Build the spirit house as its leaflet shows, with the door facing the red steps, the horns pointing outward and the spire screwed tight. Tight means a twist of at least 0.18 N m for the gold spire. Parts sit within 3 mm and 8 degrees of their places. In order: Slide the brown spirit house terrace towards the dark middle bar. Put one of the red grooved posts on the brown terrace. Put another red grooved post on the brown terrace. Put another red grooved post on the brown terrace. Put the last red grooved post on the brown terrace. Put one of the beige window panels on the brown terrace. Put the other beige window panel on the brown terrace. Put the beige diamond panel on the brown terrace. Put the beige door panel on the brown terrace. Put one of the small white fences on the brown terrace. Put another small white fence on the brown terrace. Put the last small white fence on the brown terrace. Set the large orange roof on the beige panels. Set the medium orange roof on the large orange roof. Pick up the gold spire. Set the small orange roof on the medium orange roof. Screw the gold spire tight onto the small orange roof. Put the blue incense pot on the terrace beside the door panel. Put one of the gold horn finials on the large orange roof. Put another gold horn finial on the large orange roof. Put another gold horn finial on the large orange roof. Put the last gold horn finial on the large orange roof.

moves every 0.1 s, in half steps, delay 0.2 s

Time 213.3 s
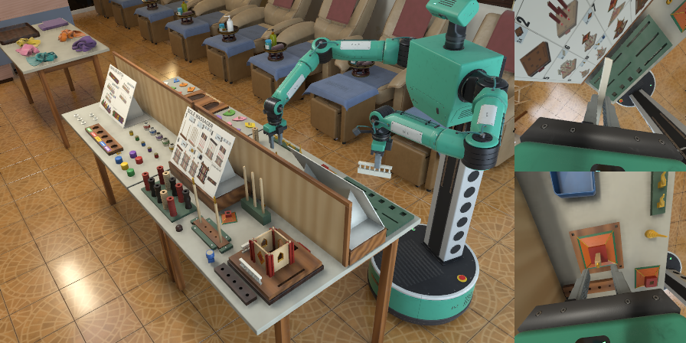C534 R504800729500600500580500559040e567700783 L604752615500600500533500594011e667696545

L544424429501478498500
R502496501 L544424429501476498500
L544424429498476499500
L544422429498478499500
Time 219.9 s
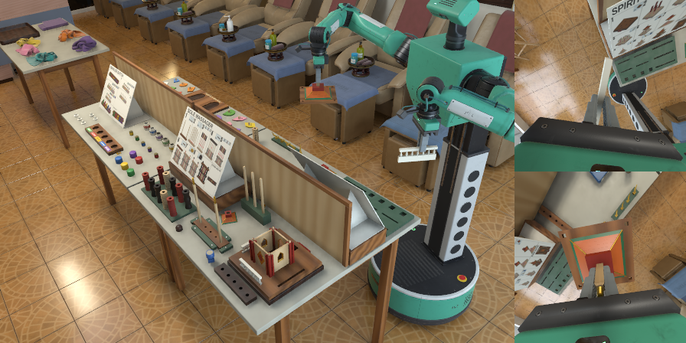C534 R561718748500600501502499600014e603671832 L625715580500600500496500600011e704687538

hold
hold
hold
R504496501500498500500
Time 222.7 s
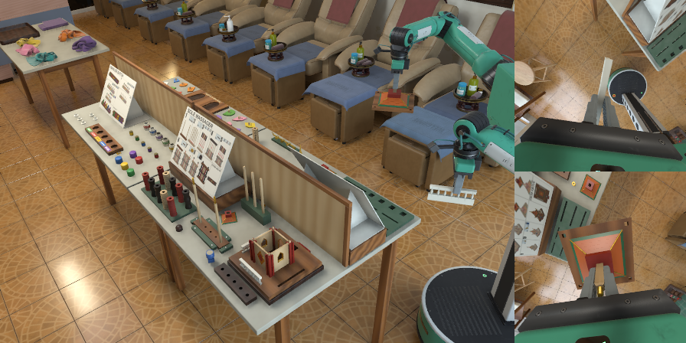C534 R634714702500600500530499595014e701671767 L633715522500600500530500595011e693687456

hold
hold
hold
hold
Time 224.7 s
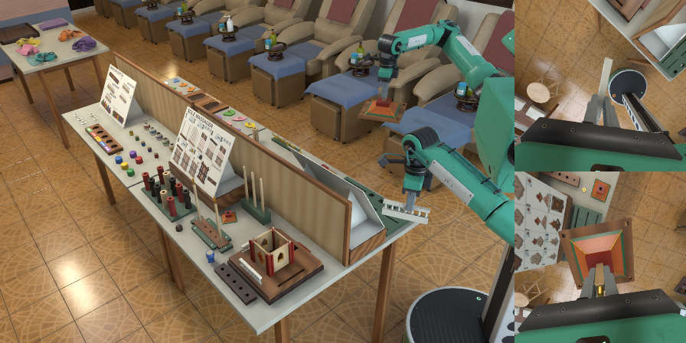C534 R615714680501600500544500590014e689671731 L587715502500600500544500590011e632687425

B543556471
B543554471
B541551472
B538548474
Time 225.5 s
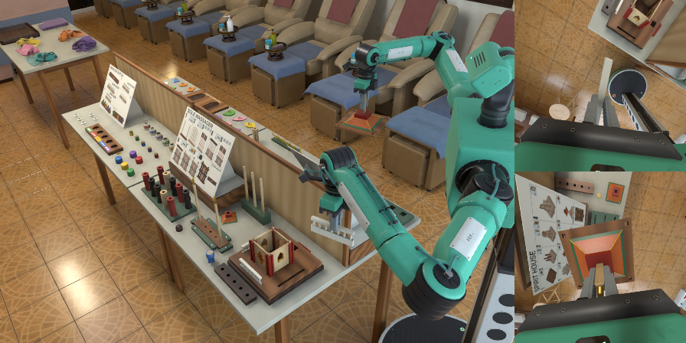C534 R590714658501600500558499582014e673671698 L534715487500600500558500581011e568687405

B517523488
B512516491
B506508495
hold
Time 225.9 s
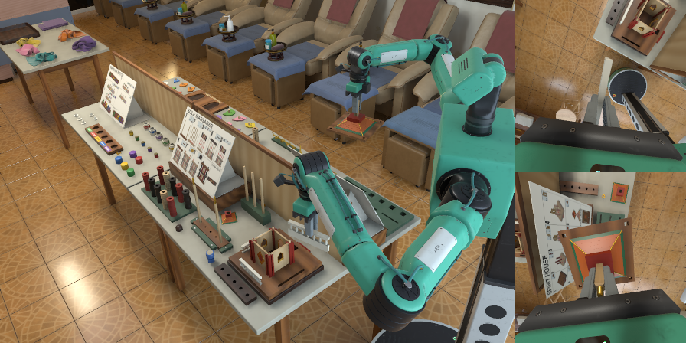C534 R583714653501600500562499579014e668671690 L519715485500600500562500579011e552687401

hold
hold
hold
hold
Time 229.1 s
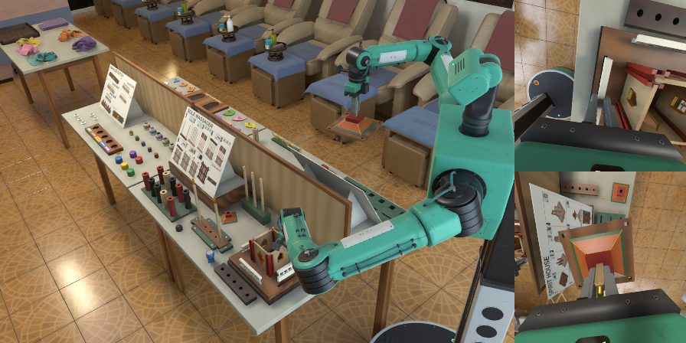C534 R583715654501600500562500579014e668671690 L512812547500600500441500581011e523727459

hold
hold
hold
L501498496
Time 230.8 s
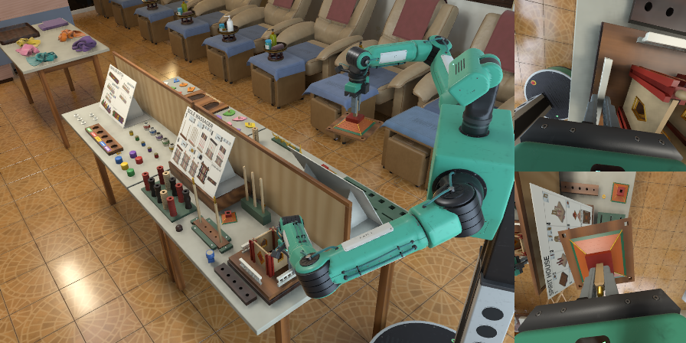C534 R583714654501600500562500579014e668671690 L512819547501600501440499580011e524731459

Le497498510
hold
hold
L501498497
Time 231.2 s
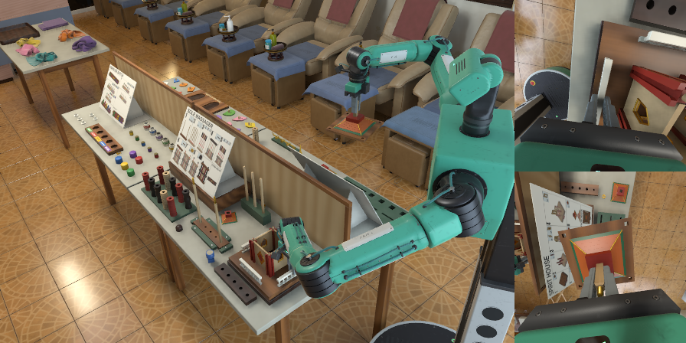C534 R583714653501600500562500579014e668671690 L512819547501600501440499580011e524730460

hold
hold
hold
R484498480500502500500 L501500497500500500515
R465500462 L501496497
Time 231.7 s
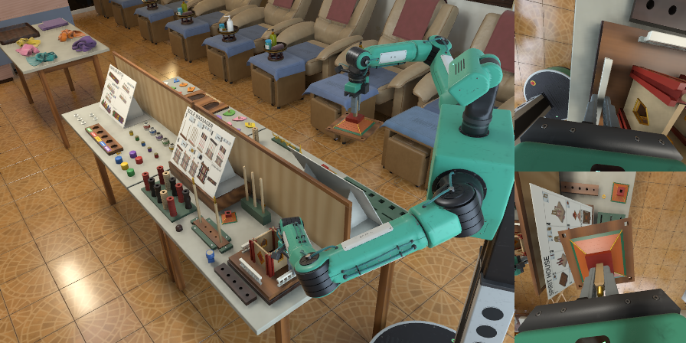C534 R583714654501600500562500579014e668671690 L512819547501600501440499580011e524730460

R442502440500504500500 L501478497
R428504426500506500500e405450479 L499456498
R423504422501508502500e396450472 L501428496
R423504422501506502500e394458466 L502406493500502500500
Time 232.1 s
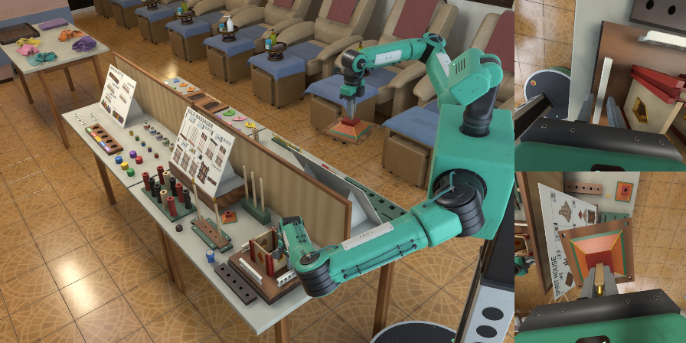C534 R574716645501600500564500577014e653664687 L512816547501600501440500580026e524728459

R425504421501506502500e392466460 L503398484500508500500
R425506421500506500500e392470454 L506406475500514500500
R422504420500508500500e394476449 L507416461500522500500
R422504420501508502500e397482444 L506424451499532498500
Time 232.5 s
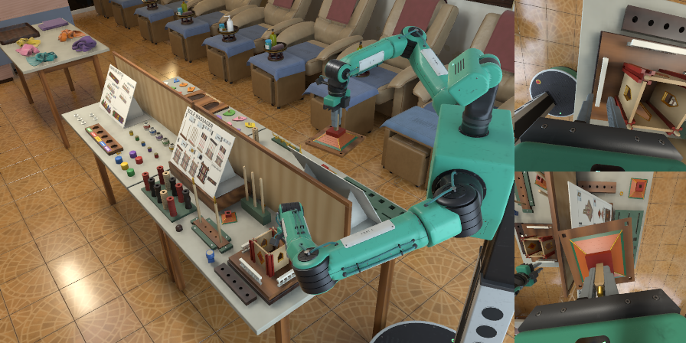C534 R557718629501600500567500574014e631656679 L512798545500600501443499582026e522718453

R422504420501506502500e399486439 L507428444499536498500
R423504422501506502500e402492436 L509430442500536500500
R423506424501508502500e407498432 L509432442500536500500
R423506424499508503500e410502428 L509430442500536500500
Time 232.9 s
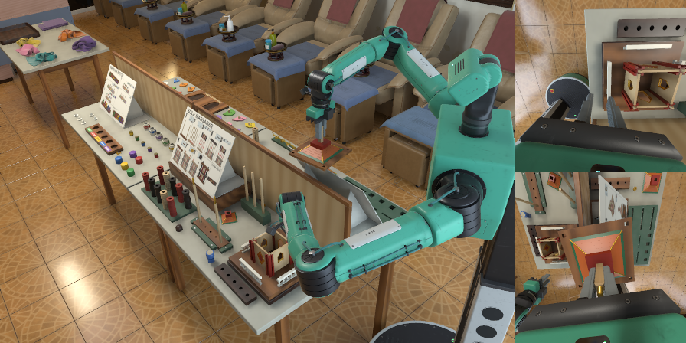C534 R538720610501600500572499570014e611652667 L513780533500600501467499594026e524709441

R421508424498506501500e413508425 L509430442500536500500
R424514425500506500500e416514422 L509430442498536501500
R428530430501506502500e424526425 L509430443497536499500
R434546437501506502500e431536432 L507430444499536498500
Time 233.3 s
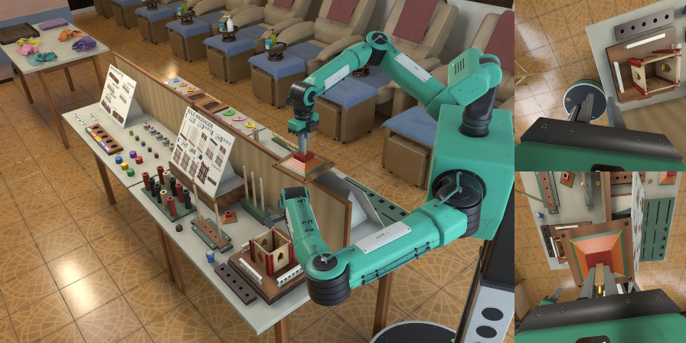C534 R523722596501600500575499567014e593653651 L514767522500600501490499599026e530701428

R444566446e437546438 L507430444500536500500
R451578452499504503500e443550442 L510430445498536501500
R455584457499506503500 L510430445498536501500
R456584461 L510428445500534500500
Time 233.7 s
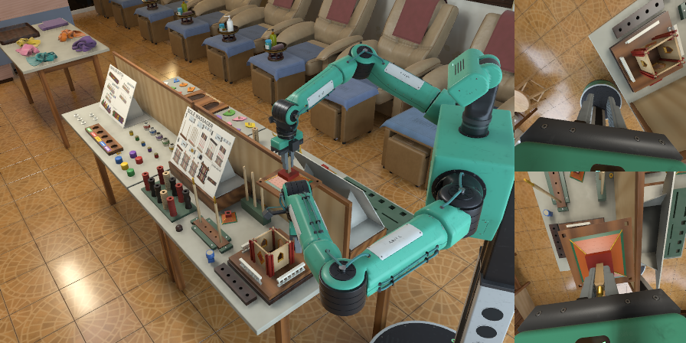C534 R509734582501600500577499564014e580662638 L515753509500600501517499599026e537696417

R456586461501504502500 L509430443500534500500
R458586460 L509430443498536501500
R461588463500504500500 L508432446497536499500
R466586470500504500500 L509436450497534499500
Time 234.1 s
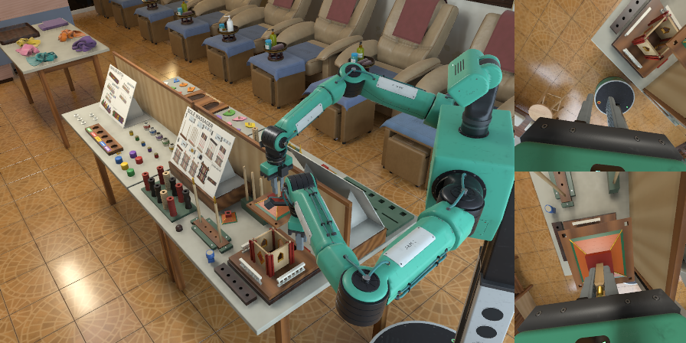C534 R499753572500600500579500561014e570675626 L516738497500600501542499591026e545692407

R479570482 L507448461500526500500
R492548495 L508464474500516500500
R501522502 L506480487498508501500
hold
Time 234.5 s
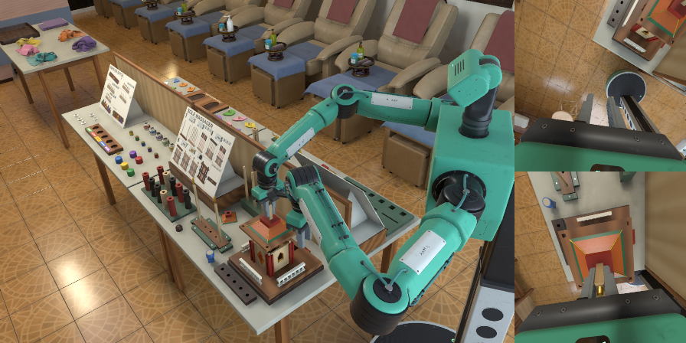C534 R493770566501600500580500560014e566687618 L517726487500600501561499579026e551691402

L503498503500500500500
hold
hold
hold
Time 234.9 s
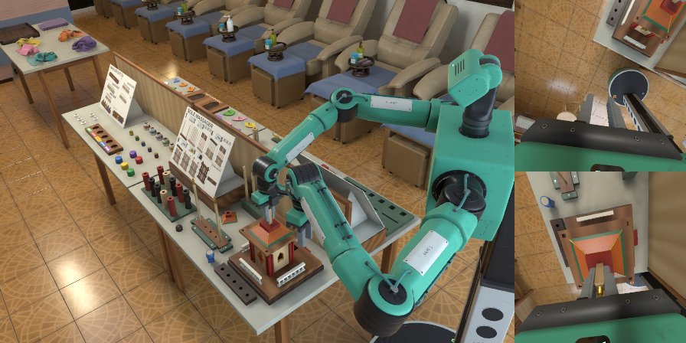C534 R493772566500600500580500560014e566688618 L518725486500600500563500578026e551691401

L505498502
L506498504
hold
hold
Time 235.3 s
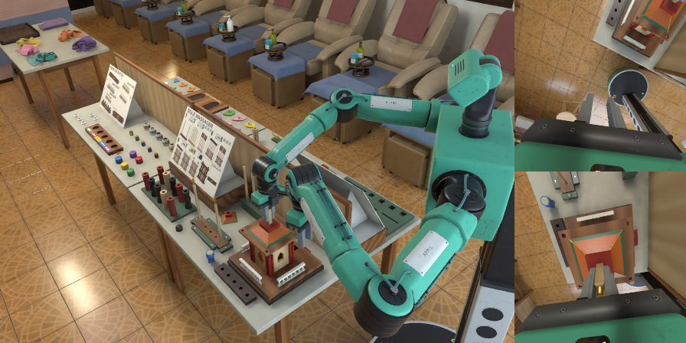C534 R493772566500600500580500560014e566688618 L518725486501600500562500578026e551691402

hold
R503510503e497508491
R503524503e496516489
R505528502
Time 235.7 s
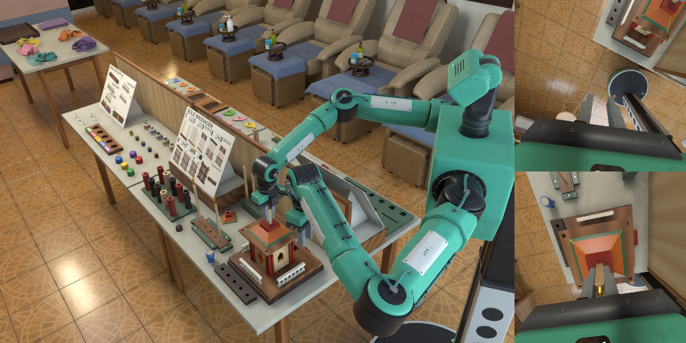C534 R493773566500600500580500560014e566688617 L518725486501600500562500578026e551690402

R505526502
R505522502 L505496502
R505518502
R503514501
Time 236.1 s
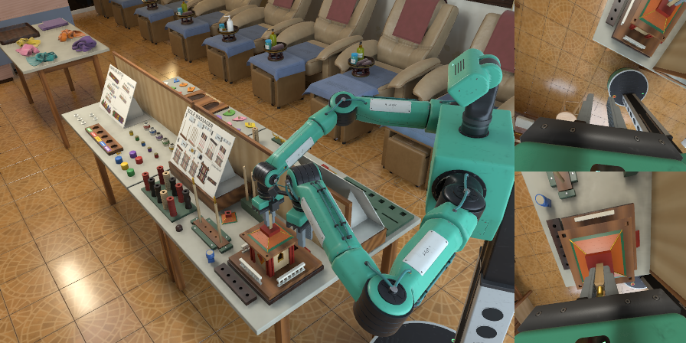C534 R493780567500600500580500560014e565691617 L518725486501600500562500578026e551690402

R503514501
hold
hold
hold
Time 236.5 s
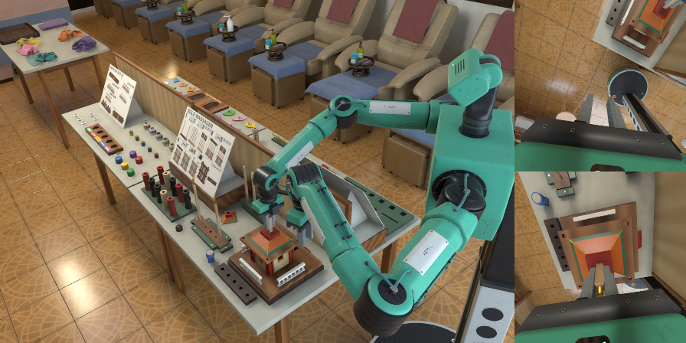C534 R493783567500600500580500560014e565693616 L518725486500600500562500578026e551690402

R503496501
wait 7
R504496501500500500520
R504498501
hold
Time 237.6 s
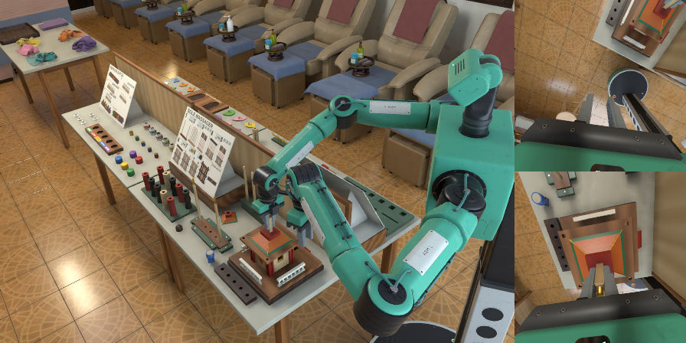C534 R493783567500600500580500560014e565693616 L518725486500600500562500578026e551690402

hold
hold
R503484501
R503464503
R505434502
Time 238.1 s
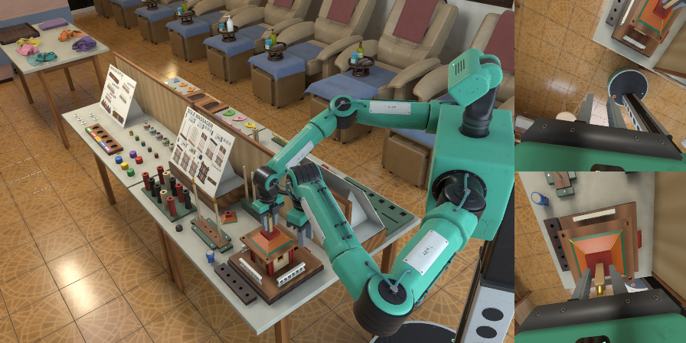C534 R493783567501600500580500560034e565693616 L518725486500600500562500578026e551690402

R507408502
R518398515500498500500
R538408535500496500500
R558428554500496500500
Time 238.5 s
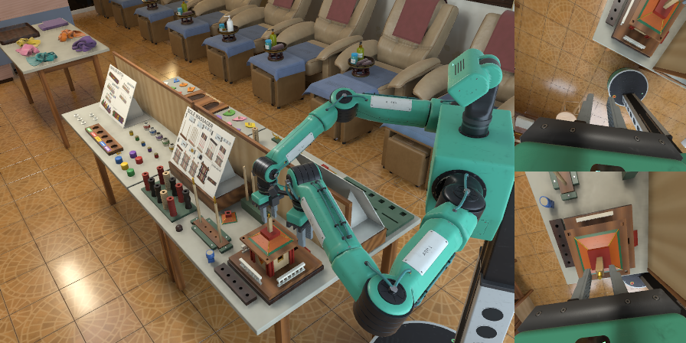C534 R494765568500600500580500560034e567682620 L518725486501600500562500578026e551690402

R570450568500496500500e544448580
R579466576499494498500e552456585
R581470577499494498500e556464584
R580470575499494498500e559470581
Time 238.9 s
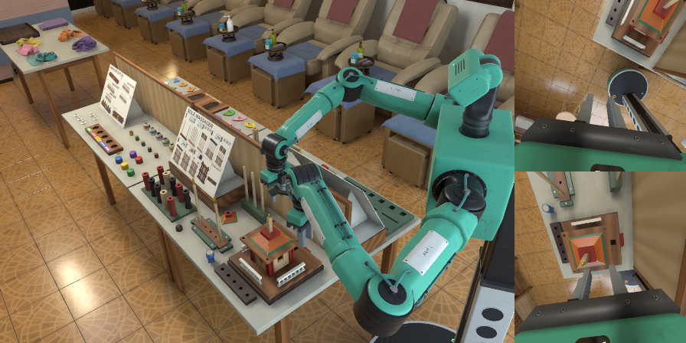C534 R505754579500600500578500563034e577670638 L518725487501600500562500578026e551690402

R580470575500494500500
R583472576500494500500
R583472576501494497500
R581472577501492497500
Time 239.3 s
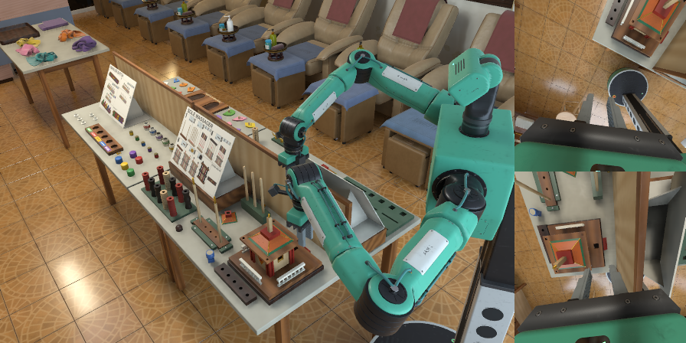C534 R522747594499600500575501566034e591663656 L518725486501600500562499578026e551690401

R581472577499492498500e583486564
R581472577499494498500e588486560
R580470575500494500500
R580470575502494499500
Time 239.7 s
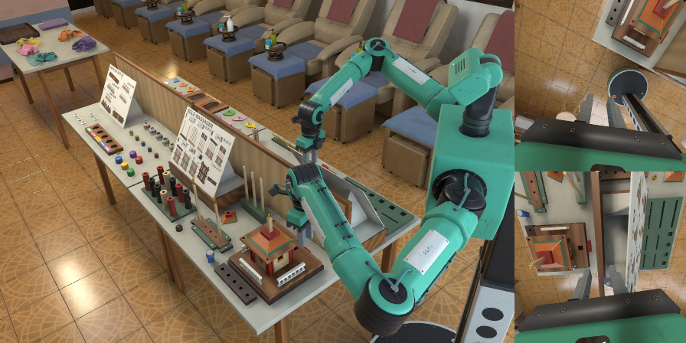C534 R538741610500600500571501570034e610660670 L518725487501600500562499578026e551691401

R583472576501494497500
R581472577499494498500e602510546
R581472577499494498500e604512539
R581470577501494497500e605522536
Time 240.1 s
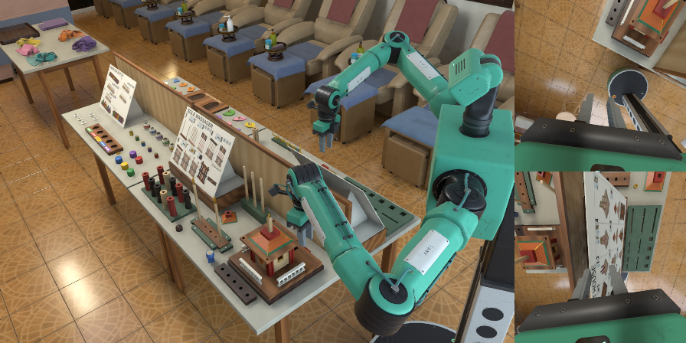C534 R557734628499600500568501574034e632661682 L518725487501600500562500578026e551690402

R581470577502494499500e607528531
R580470575502494499500e607532525
R580472573499494498500e602540518
R567478563499496498500e583540512
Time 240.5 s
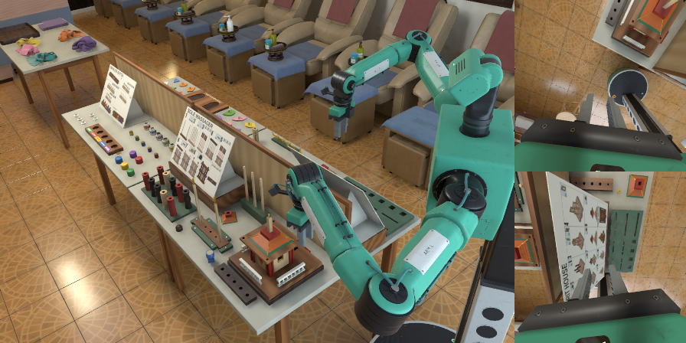C534 R573728644499600500564500577034e656666689 L518725487500600500562500578026e551690402

R551484545501496497500e558528507
R529490526
R512496509
R503498501
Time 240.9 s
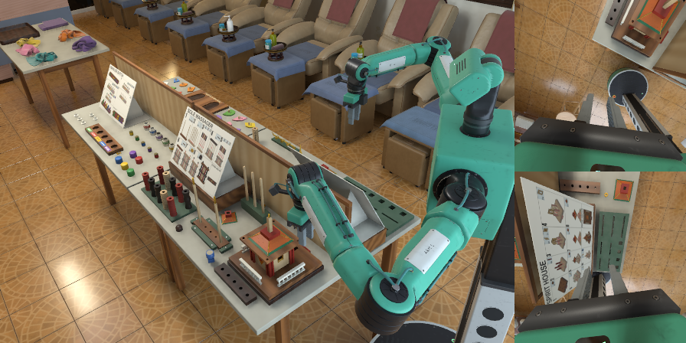C534 R583725654500600500562500578034e670673690 L518725487500600500562500578026e551690402

hold
hold
B499498501
B496494502
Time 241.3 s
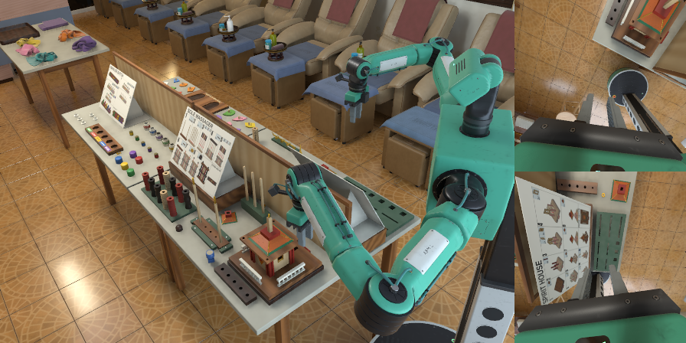C534 R584724654500600500562500578034e670673690 L518725487501600500562500578026e551690402

B491487504
B486480506
B482474509
B478468510
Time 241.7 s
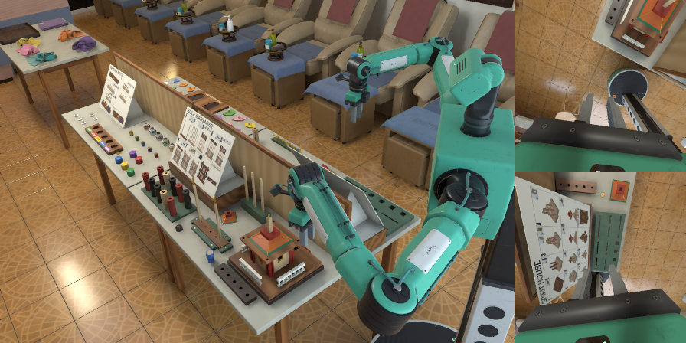C534 R587724656501600501561499579034e673673694 L523725488501600500562499579026e558690404

B474462512
B470457514
B468453515
B465449516
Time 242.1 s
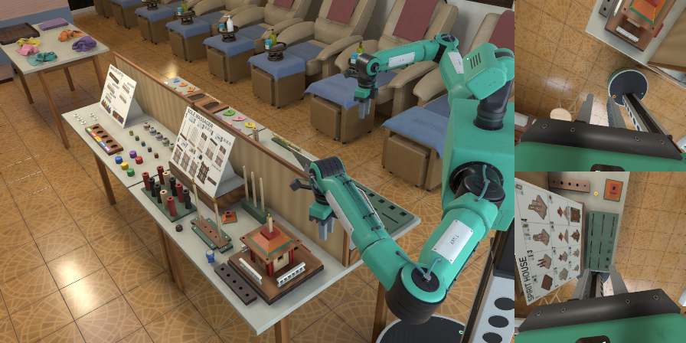C534 R597724664500600500559499581034e683673705 L538725493501600500559500581026e578690411

B463445517
B461443518
B460441519
B459440520
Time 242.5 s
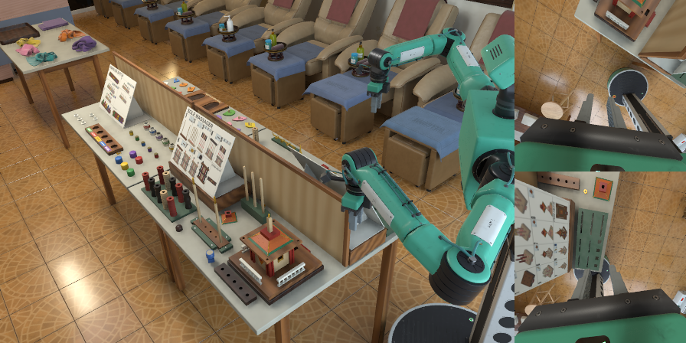C534 R612724676500600500555499584034e697673722 L562725503500600500555500583026e606690423

B459439519
B460440519
B461441519
B462444518
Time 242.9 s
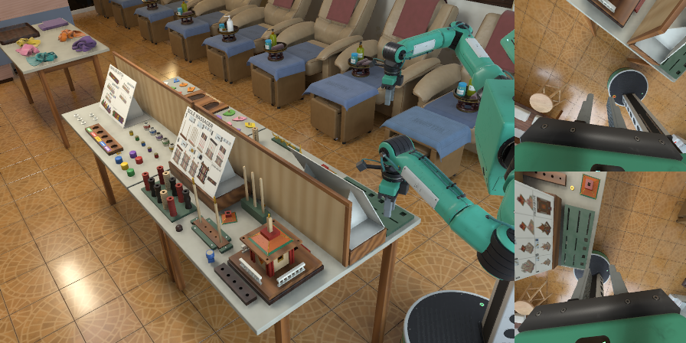C534 R630724691500600500550499587034e711673742 L589725516500600500550500586026e638690439

B464447516
B466450516
B468454515
B472459513
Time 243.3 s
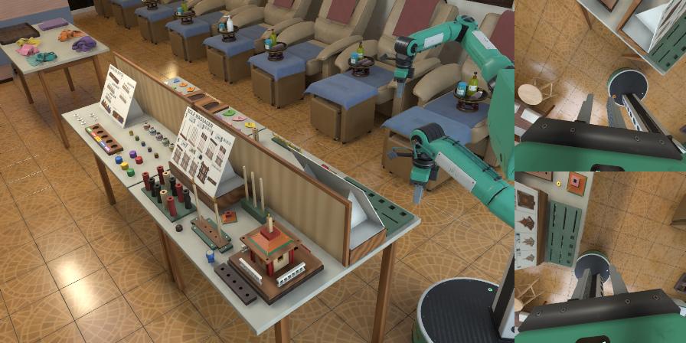C534 R646724708500600500545500589034e722673761 L616725531500600500545500589026e665690454

B476464511
B479470510
B483476508
B488482506
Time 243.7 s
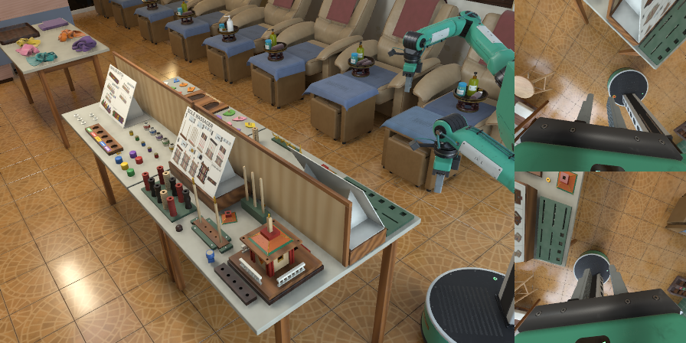C534 R655724718500600500542500591034e730673774 L630724539500600500542500591026e683690465

B492489504
hold
hold
hold
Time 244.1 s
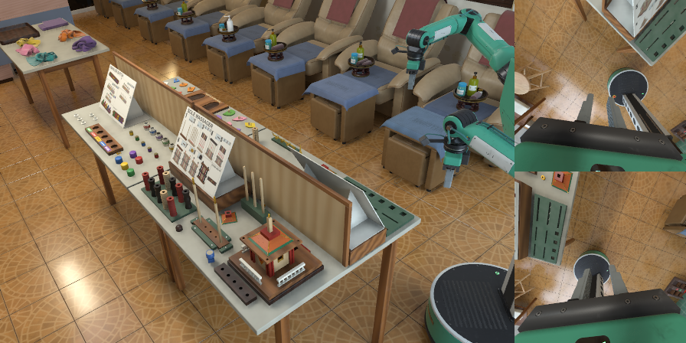C534 R658724722500600500540500591034e732673778 L637724544500600500541500591026e690690469

hold
hold
hold
B501498500
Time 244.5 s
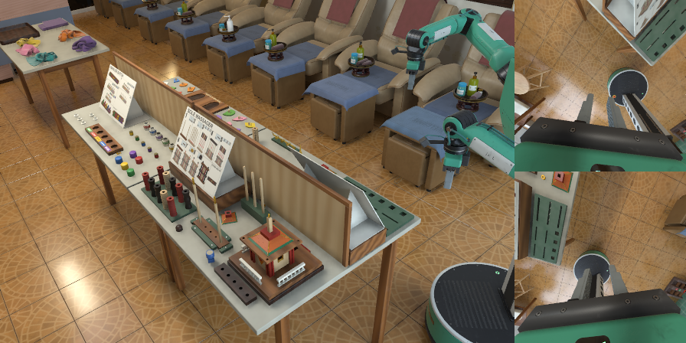C534 R658724721500600501540499591034e732673778 L636725542501600500541500591026e690690469

B505493501
B512487501
B519479501
B524472502
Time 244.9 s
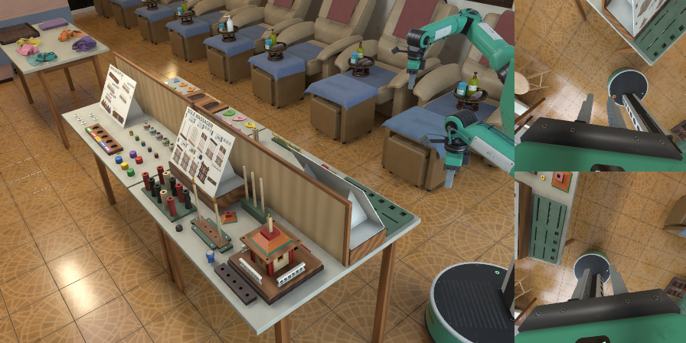C534 R657724723500600501540499592034e730673781 L636725544500600500541499591026e688690472

B529466503
B534461503
B538455503
B541452503
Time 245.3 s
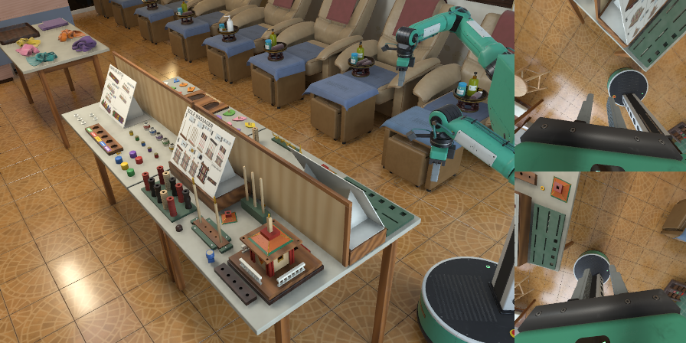C534 R645724739500600500540499592034e718673796 L625725560500600500540500592026e678690486

B544449503
B545447503
B546446504
B546447504
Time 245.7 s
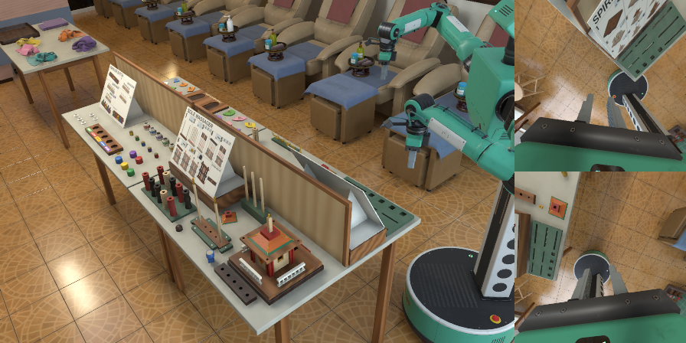C534 R630724758500600501539499592034e701673819 L612725579500600500539500592026e664690509

B545448504
B543451503
B540454503
B536458503
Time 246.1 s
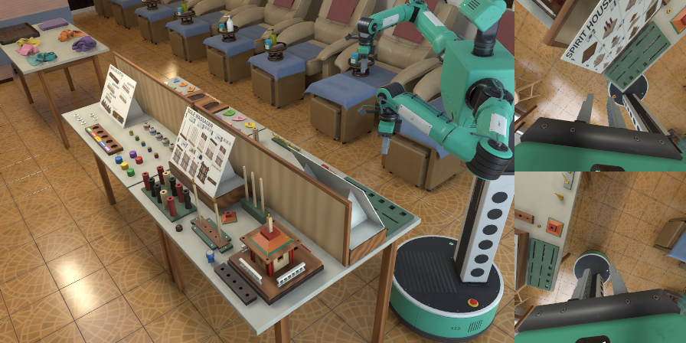C534 R610724784500600500538500593034e683673842 L594725605500600500538500592026e649690532

B531463503
B526469502
B521476501
B515483501
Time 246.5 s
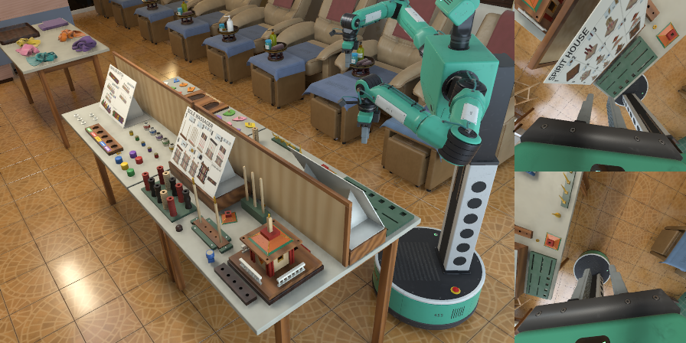C534 R598725800500600500537500593034e670673859 L583725620501600500538500593026e638690549

B509490501
hold
hold
hold
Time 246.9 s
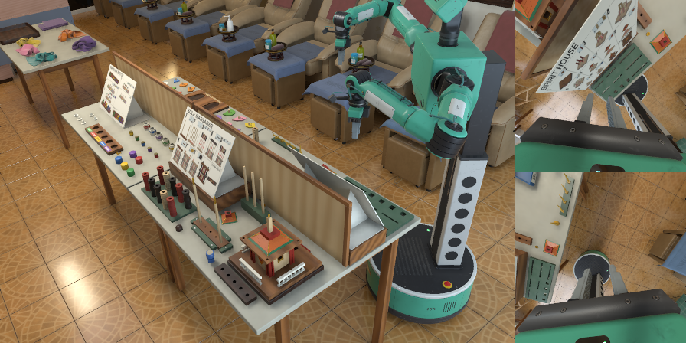C534 R593725806500600500537500593034e665673865 L578725626501600500537500593026e635690554

hold
hold
L497514520500504500538
L496532540500506500500
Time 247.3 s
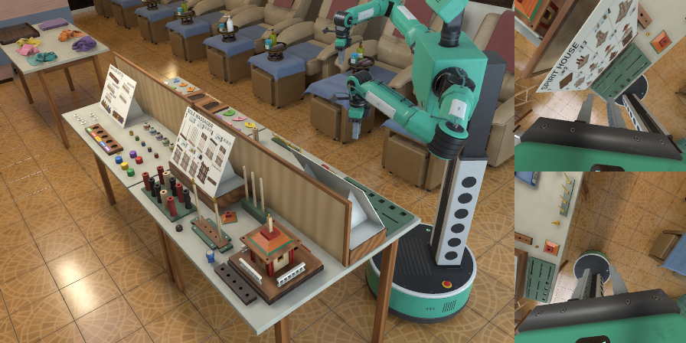C534 R593724805500600500537499593034e665673865 L579725626500600500537500593026e634690554

L493550562500510500500
L490562577500514500500
L491568585500514500500
L489570585500514502500
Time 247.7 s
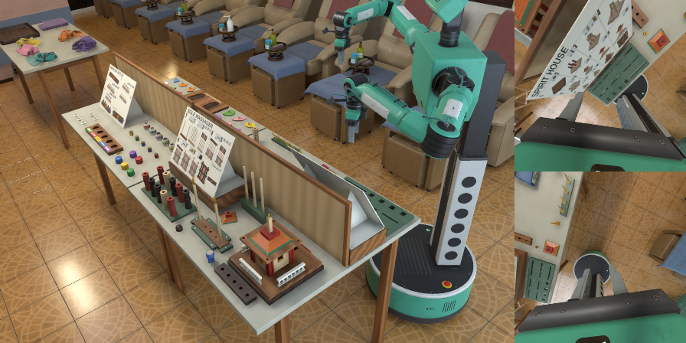C534 R593724805500600500537499593034e665673865 L577733636501600500543500591064e625692559

L489570585500514502500e429520552
L489570585502516500500e431518556
L491570585502516500500e431526564
L489570583500514502500
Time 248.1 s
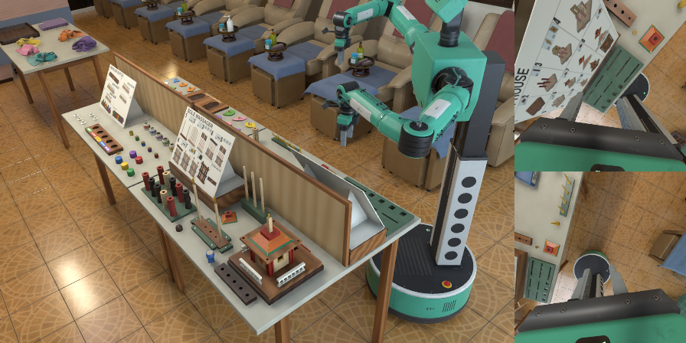C534 R593724805500600500537499593034e665673865 L574748654501600500552500585064e609697570

L489570583500514502500
L489570583500514502500
L489570585502514500500
L489570585502514500500
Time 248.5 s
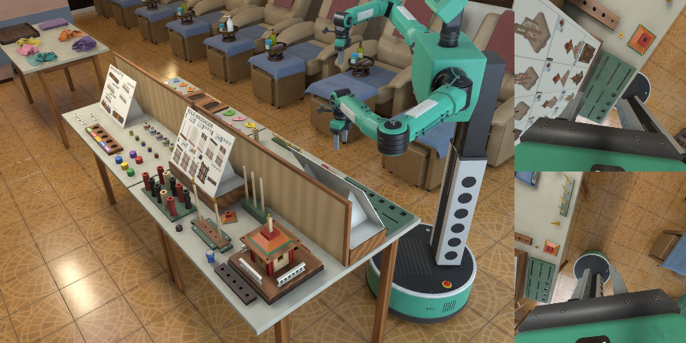C534 R593724806500600500537499593034e665673865 L571766674500600499562500578064e596704585

L489570583502516502500e457534585
L489568583500516502500e463534582
L489568583500514502500e469542584
L489570583500514502500e473544590
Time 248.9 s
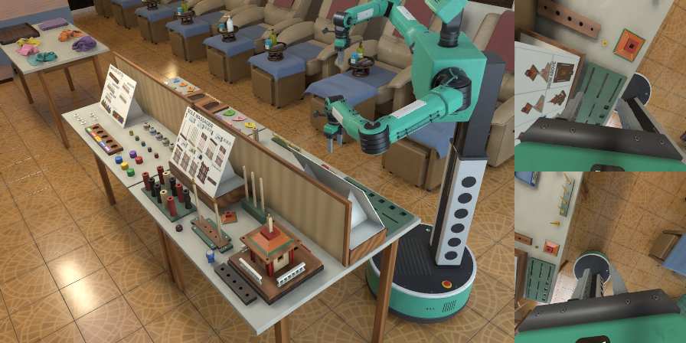C534 R593724806500600500537500593034e665673865 L568781693501600500570500571064e587712602

L487570583502514502500e479542589
L487570583502514500500e485542589
L488572579500516500500e491544589
L488574575500514502500e497544588
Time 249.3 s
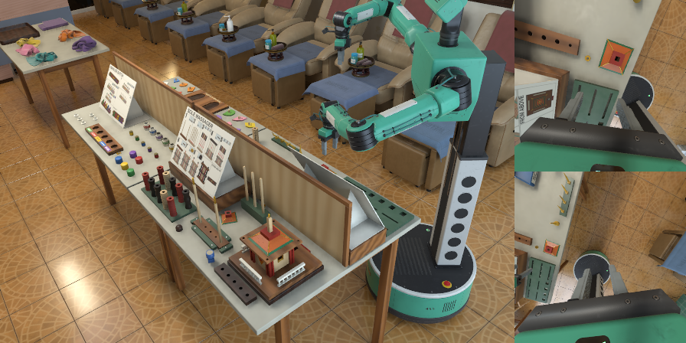C534 R593724806500600500537500593034e665673865 L565794709501600500576500564064e582722621

L491584561502510502500e504548576
L492588542502508502500
L495576520
L498552504
